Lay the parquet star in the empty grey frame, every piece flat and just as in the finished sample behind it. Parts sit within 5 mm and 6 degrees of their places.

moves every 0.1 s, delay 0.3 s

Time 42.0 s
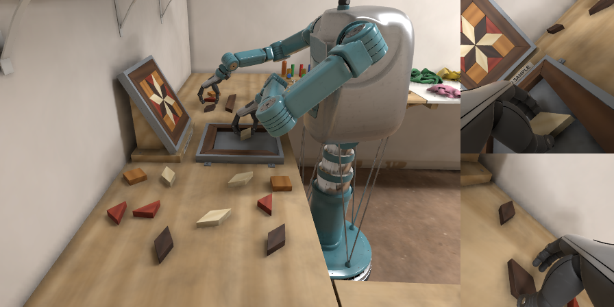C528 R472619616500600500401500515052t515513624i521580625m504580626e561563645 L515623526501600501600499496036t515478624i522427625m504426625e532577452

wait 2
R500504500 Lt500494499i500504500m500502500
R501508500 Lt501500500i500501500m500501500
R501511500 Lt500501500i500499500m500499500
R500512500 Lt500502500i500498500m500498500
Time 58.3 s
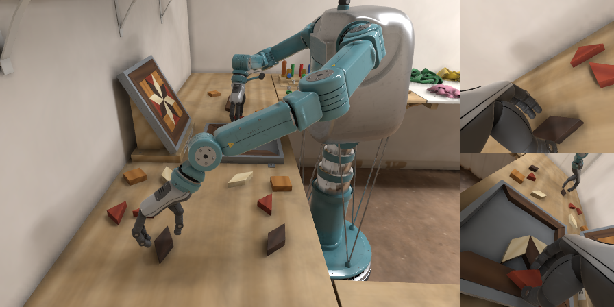C528 R508613542504599512471512405029t515526624i521569625m504571625e544569625 L461619377500600500592500539052t515487625i521420625m504419626e549548405

R502505495500494500500
R501502499
R500500500500500500500
R500500500
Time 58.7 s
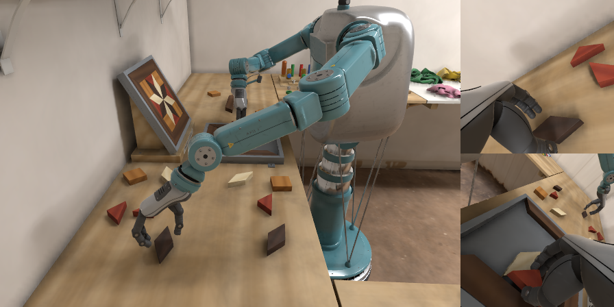C528 R510616535501599513495513401029t515526624i521569625m504571625e539570617 L461619377500600500592500539052t515487625i521420625m504419626e549548405

hold
R501502501500497500500
R501503501499495501500
R500504501
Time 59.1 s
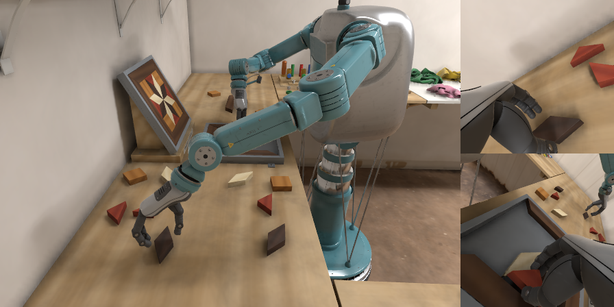C528 R510616535500599513496513401029t515526624i521569625m504571625e539570617 L461619377500600500592500539052t515487625i521420625m504419626e549548405

R500504501
R500503499
R500502498
R499503499498500500500t499511497i500494499m501495498
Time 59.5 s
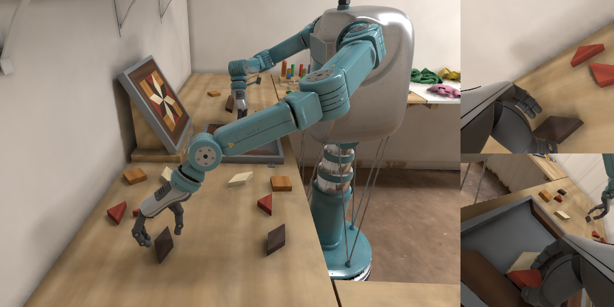C528 R511617535499599512500512401029t515526624i521569625m504571625e539570617 L461619377500600500592500539052t515487625i521420625m504419626e549548405

R499504501496500500500
R500504504492500501500
R501504504489500501500
R500503503
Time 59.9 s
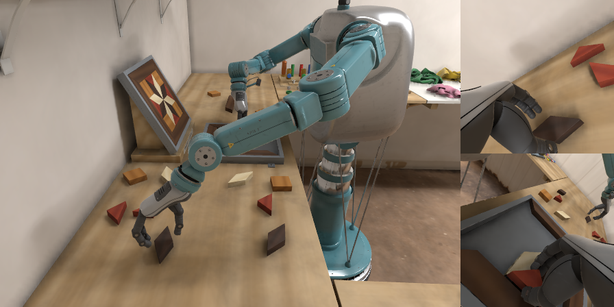C528 R510619535499599510500510401029t514526624i521569625m504571625e540571617 L461619377500600500592500539052t515487625i521420625m504419626e549548405

hold
hold
hold
Rt501510498m500494498
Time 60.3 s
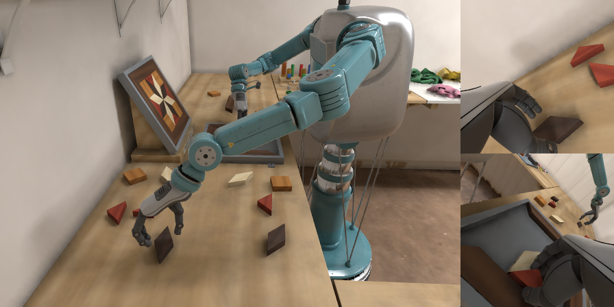C528 R510620536498600500500500400029t514526624i522569625m504571625e544573621 L461619378500600500592500539052t515487625i521420625m504419626e549548405

hold
R501500500
hold
R501501500
hold
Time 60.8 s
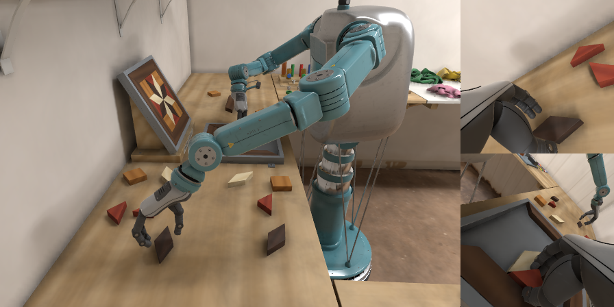C528 R510620536498600500500500400029t514526624i522569625m504571625e544573621 L461619377500600500592500539052t515487625i521420625m504419626e549548405

hold
Rt501506499i500497499m500497499 L500504500
Rt501500500i501500500m500500501 L500507501500500501500
R500501500499500500500t500499500i500501500m500501500 L499510501
Rt500498500i500502500m500502500 L500512501
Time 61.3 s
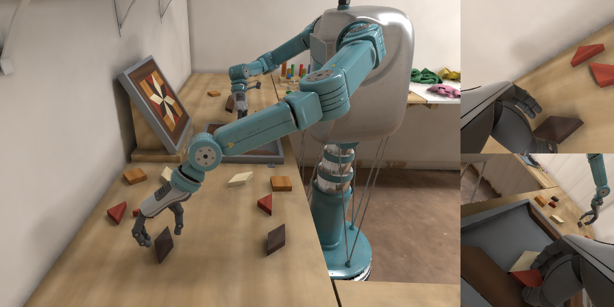C528 R511620536498600500500500400029t514526624i521569625m504571625e544573621 L461619377500600500592500539052t515487625i521420625m504419626e549548405

Rt500498500i499502500m500502499 L500511500
R500500500t500497500i500502500m500502500 L500508499t500496500i500503500m501504500
R500494500 L500505500t500494500i500508500m501509500
R500488501t500496500i500502500m500502500 Li500510500m500508500
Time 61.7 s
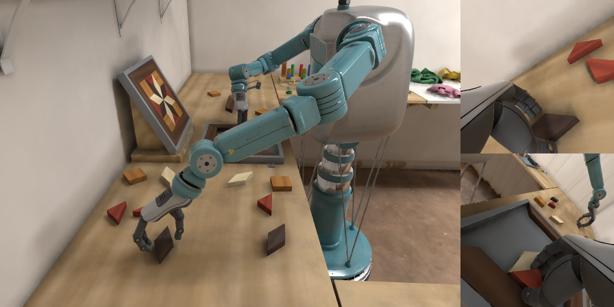C528 R511620535498600499500499400032t514524624i522571625m503573625e545574622 L461624378499600500592500539052t515487625i521420625m504419626e549550406

R498483505500502500500t500491500i500508500m500508500 Lt500495500i500505500m500506500
R496483512500506500500t501486500i499513500m501513500 Lt500496500i500504500m500504500
R494489524500512500500t501486500i499514500m501512500 Lt500497499i500502499m500501499
R491497536500517500500 Lt501493499i500505499m500503499
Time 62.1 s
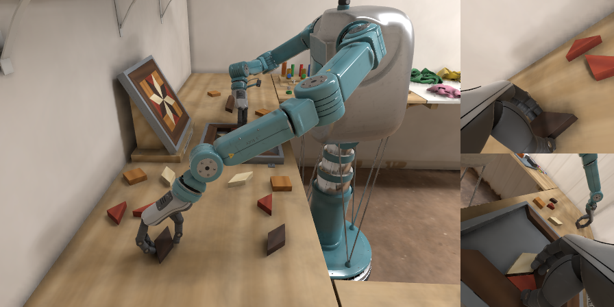C528 R511617536498600499500499400038t514521624i522573625m503575625e544573622 L461625378499600500592500539039t515482625i521428626m504427626e548551407

R487500549500524499500i500504500 Lt501487497i500508498m500504498
R485500558500529499500 L500499500
R484500562500531500500e533484537 L500495500t501486498i500509499m500505499
R484501563500531500500 L500489501t501487498i500509498
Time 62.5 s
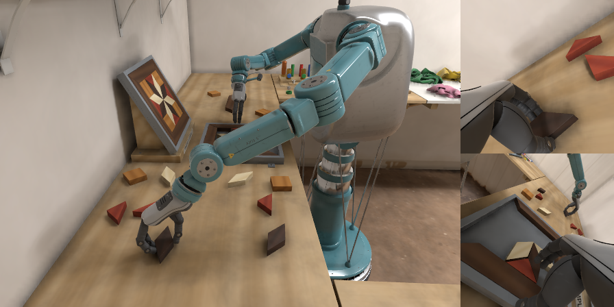C528 R508613548498600500480499402066t515506624i521588625m504588625e548570630 L461625378499600500592500539037t515481624i521429625m504429625e548551407

R483500563501532500500 L502482505500501499500
R484500563501532500500 L503477512500503499500
R484500563500531500500 L506476523500506500500
R484501563500531500500 L509480535500509500500
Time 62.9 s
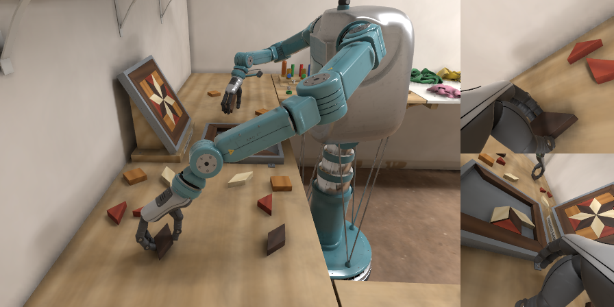C528 R501613574499600500438499421068t515506624i521588625m504588625e562564645 L461622378500600500592500539036t515480624i521430625m504429625e549550406

R483500563500532500500 L513488549500513500500
R483500563500532500500 L515496559500516500500
R483500563500531500500 L516500564501517500500
R484501563501531499500 L516500565501517499500e508495496
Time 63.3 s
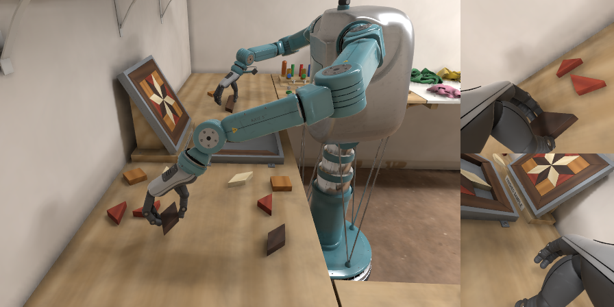C528 R494613601499600500409499458068t515506624i521588625m504588625e573558653 L464613390500600499596500529036t515480624i521430625m504429625e556544400

R483500563501532500500 L517501565501517499500
R483500564500532500500e496499499 L516501564501517500500
R484500563500531500500e492500497 L517501565501517500500
R483500563501531500500e487505494 L517500565500517499500
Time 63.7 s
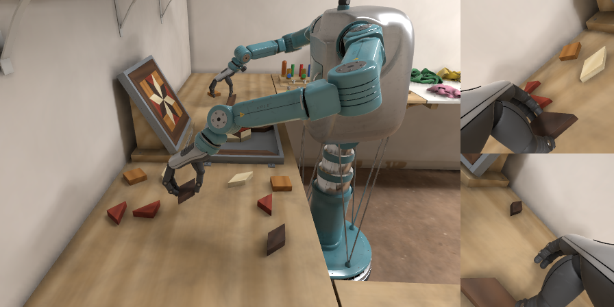C528 R487613628500600500400500503068t515506624i521588625m504588625e578555656 L471613416500600499600500505036t515480624i521430625m504429625e561542397

R483500563501532500500e481507491 L516500564500517499500
R483501561501531500500 L515500564501517500500
R486507553501528500500 L516500564501517500500
R489514542500525500500 L517501563500517500500
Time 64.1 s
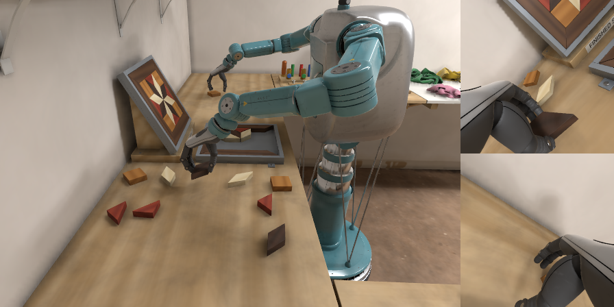C528 R480613655501600500412501548068t515506624i521588625m504588625e575555655 L479613444500600499598500480036t515480624i521430625m504429625e560542398

R491516528501519500500 L516500563500517499500
R494513517501513500500 L516500564500517499500e471508522
R497507507501506500500 L516500564501517500500e470507526
L516500562501517500500
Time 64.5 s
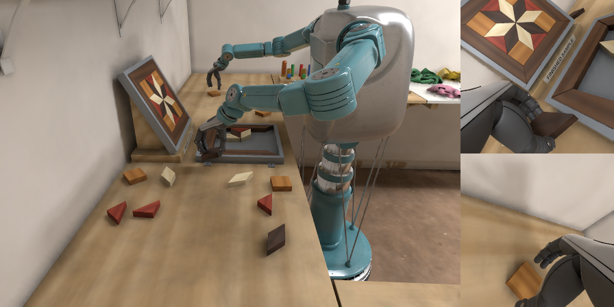C528 R475617677500600499438501578068t515506624i521588625m504588625e564559649 L486613471500600499590500456036t515480624i521430625m504429625e552546403

L514503554500515500500
L512507543500513500500
L508510530501510500500
L505510518501507500500
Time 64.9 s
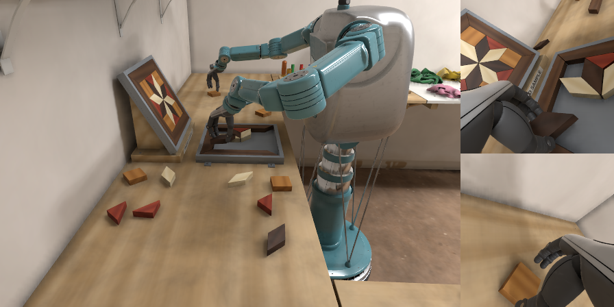C528 R474619680501600500445500583068t515506624i521588625m504588625e559560645 L492613498500600500576500435036t515480624i521430625m504429625e540550414

R500500500 L502506508500504500500
L500502503
hold
hold
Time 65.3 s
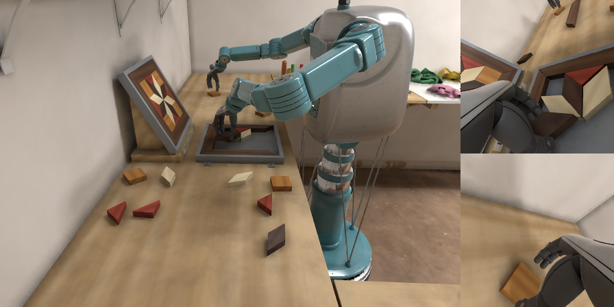C528 R474619680501600500444500583068t515506624i521588625m504588625e559560645 L495617509500600500567500426036t515480624i521430625m504429625e534554422

hold
hold
hold
R499500501
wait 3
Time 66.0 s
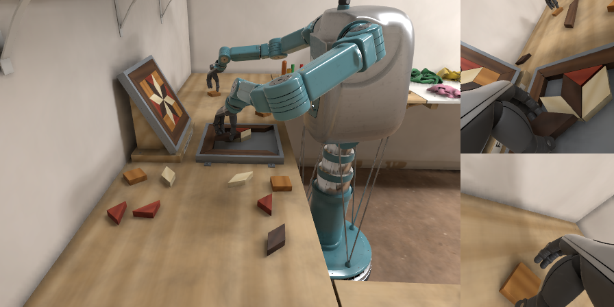C528 R474619680501600500444500583068t515506624i521588625m504588625e559560645 L495617509500600500567500426036t515480624i521430625m504429625e533554423

L500501500500499500500
L500503500501498500500
L500505500
L500507499
L500510500
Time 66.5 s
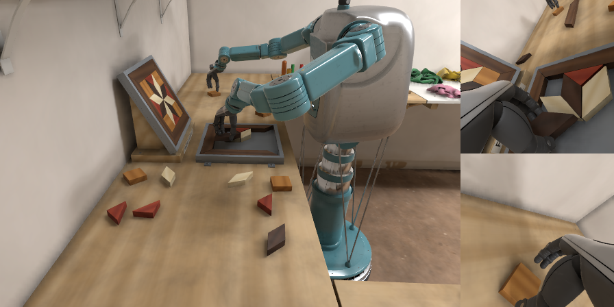C528 R474619680501600500444500583068t515506624i521588625m504588625e558560645 L495618509500600500567500426036t515480624i521430625m504429625e533554423

L500512500
L500510501
L500506502
hold
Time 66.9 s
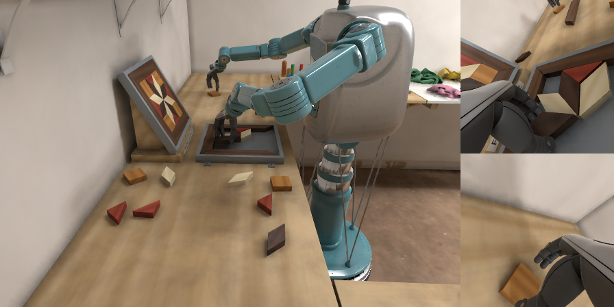C528 R474619680501600500444500583068t515506624i521588625m504588625e558560645 L495621509500600501568501427036t515480624i521430625m504429625e534556423

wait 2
Lt500493499i500504499m500502499
Lt500501500i500501500m500501500
Li500499500m500499500
Lt500501500i500498500m500498500
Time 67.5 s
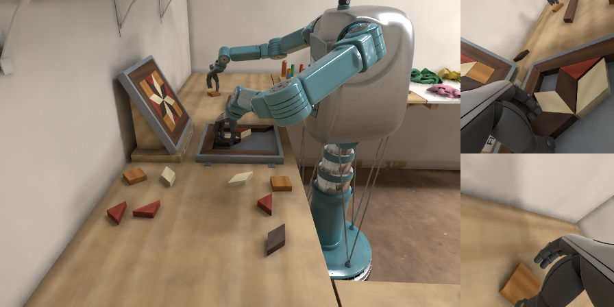C528 R474619680501600500444500583068t515506624i521588625m504588625e558560645 L495623510500600501568501427037t515481624i521429625m504429625e534558424

Lt500501500i500497500m500497500
Lt500502500i500497500m500497500
Lt500503500
Lt500501500i500498500m500497500
L500497500t500499500m500498500
L500491500i500499500e497492499
L498483498500499500500t500503500i500495500m500496500
L496477495500497499500
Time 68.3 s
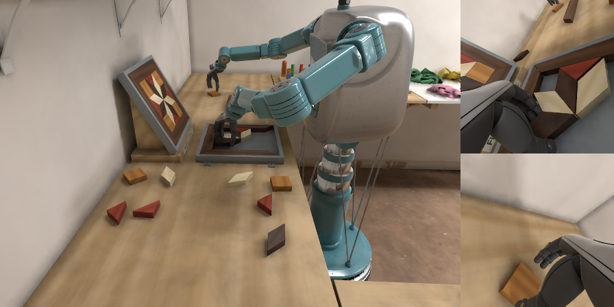C528 R474619680501600500444500583068t515506624i521588625m504588625e558560645 L495623510500600501568501427045t515484624i521425625m504425626e534558424

L491478489500492499500
L486486481500487500500
L479493473500481500500
L473498464499475500500
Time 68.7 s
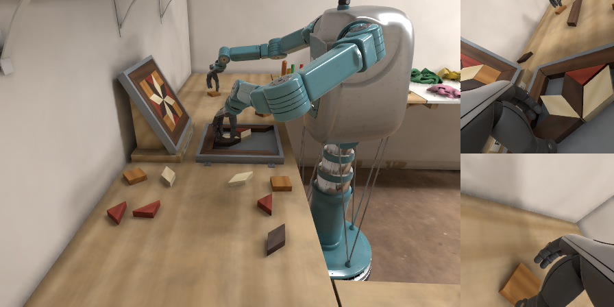C528 R474619680501600500444500583068t515506624i521588625m504588625e559560645 L494617509500600501569500428050t515485624i521421625m504421626e533554423

L470500460499471500500
L469500459500470500500
L469500459500471500500e502498496
L468500458499471501500e500497499
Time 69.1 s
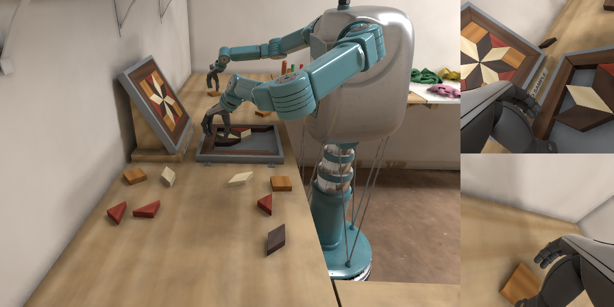C528 R474619680500600500444500583068t515506624i521588625m504588625e559560645 L486613498500600501586500449052t515487624i521420625m504420626e536552419

L469500459499471501500e498499502
L469500459500471500500e496501505
L469500459500470500500e493501508
L469500459499470500500e491501511
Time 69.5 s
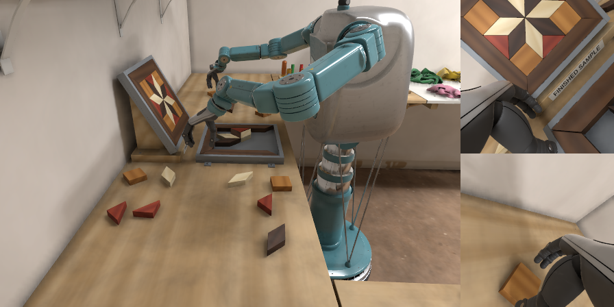C528 R474619680501600500444500583068t515506624i521588625m504588625e559561645 L473613480500600501600500490052t515487624i521420625m504420626e537552417

L471504463499473501500e489502514
L476511469499475500500
L482515477499480500500
L489514485499485500500
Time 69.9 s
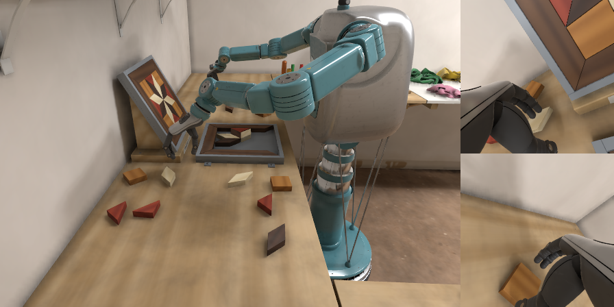C528 R474619680501600500444500583068t515506624i521588625m504588625e559560645 L459613462500600501594499534052t515487624i521420625m504420626e535552420

L494510492500491501500
hold
L499501499
hold
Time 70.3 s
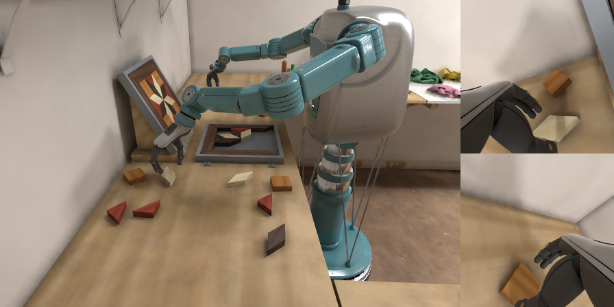C528 R474619680501600500444500583068t515506624i521588625m504588625e559560645 L451618452501600500579499561052t515487624i521420625m504420626e531555427

hold
L500509500
L500516500499500500500
L501516501
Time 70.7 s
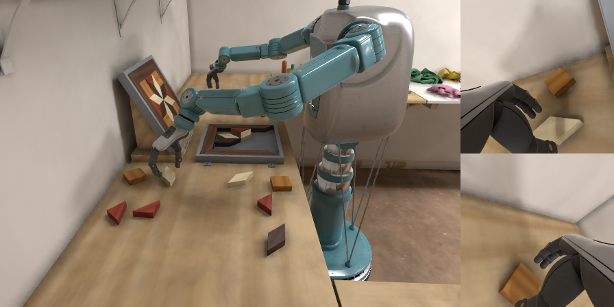C528 R474619680501600500444500583068t515506624i521588625m504588625e559560645 L450619451500600500578500563052t515487624i521420625m504420626e531556427

L500511501
L500506500
hold
hold
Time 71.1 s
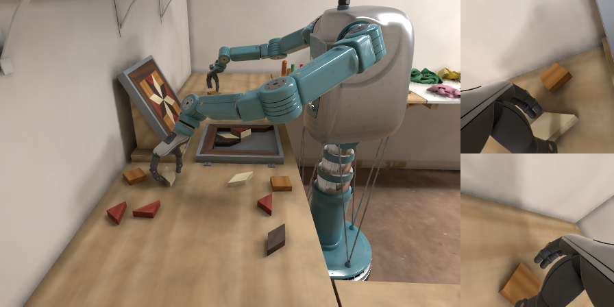C528 R474619680501600500444500583068t515506624i521588625m504588625e559560645 L451625451500600499578500563052t515487624i521420625m504420626e531558429

Lt500496500i500503500m500503500
Lt500494500i500508500m500509500
Li500510500m500506500
Lt500495500i500505500m500506500
Lt500496500i500504500m500504500
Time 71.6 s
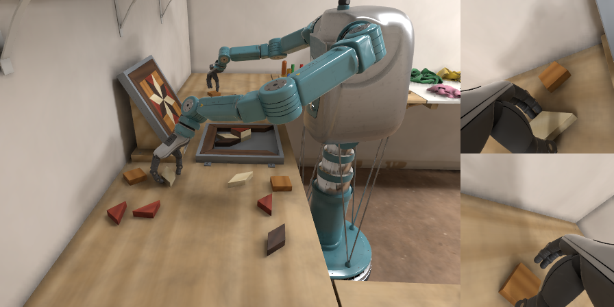C528 R474619680501600500444500583068t515506624i521588625m504588625e559560645 L451626451500600499578501563049t515485624i521421625m504421626e531559429

Lt500498500i500502500m500501500
Lt501493499i500505499m500502499
Lt501488497i499508498m500503498
L500499500t501487497m500504498
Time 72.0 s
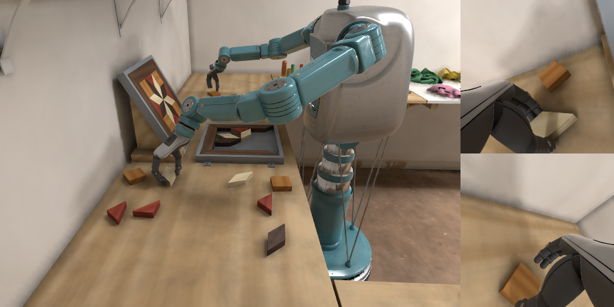C528 R474619680501600500444500583068t515506624i521588625m504588625e559560645 L451626451500600499578501563038t515481625i521428626m504428626e531559429

L500495500t501486497i500510498m500506498
L500489500m500505499
L503482502501501500500t501487498
L507476507501503500500
L514476513500505500500
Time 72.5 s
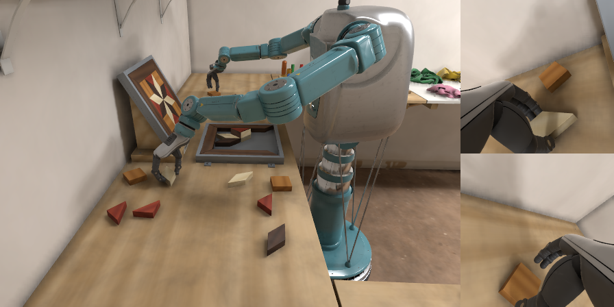C528 R474619680501600500444500583068t515506624i521588625m504588625e559560645 L451625451500600499578501563036t515480624i521429625m504429625e531558429

L521480520500508500500e505489487
L528488527500511499500
L534495533500513499500
L537500535500514499500
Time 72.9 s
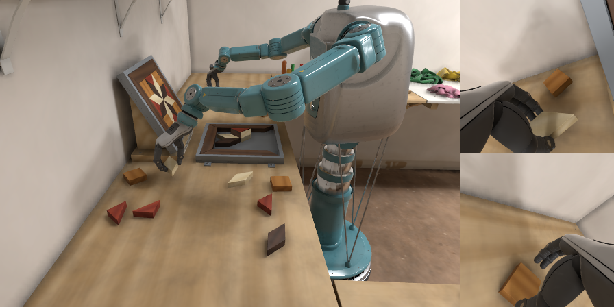C528 R474619680501600500444500583068t515506624i521588625m504588625e559560645 L454616454499600500580500560036t515480624i522430625m504429625e532555425

L537501535500514500500
L537501535500514500500
L537500535500514499500
L536500536500514499500e498502503
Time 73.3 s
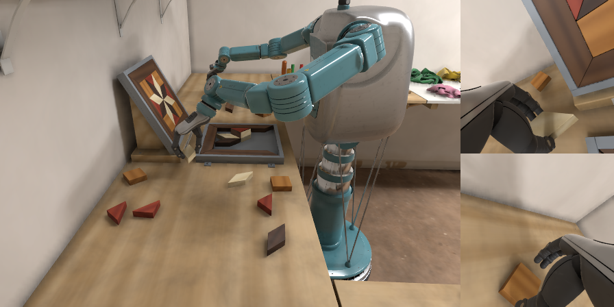C528 R474619680501600500444500583068t515506624i521588625m504588625e559560645 L467613467500600500590500544036t515480624i522430625m504429625e535554421

L537501536500515499500e496503506
L537500536500515500500e496505508
L536500534500514500500e496507510
L531503530501512499500e496508511
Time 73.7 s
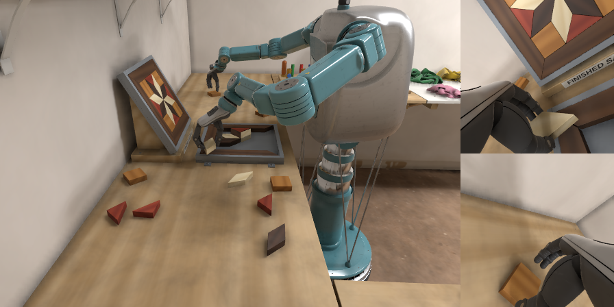C528 R474619680501600500444500583068t515506624i521588625m504588625e559560645 L483613482500600500597501525036t515480624i522430625m504429625e536556421

L525507524501511499500e497509509
L517510517500509499500e498508507
L511510510500506500500e500506505
L505507505
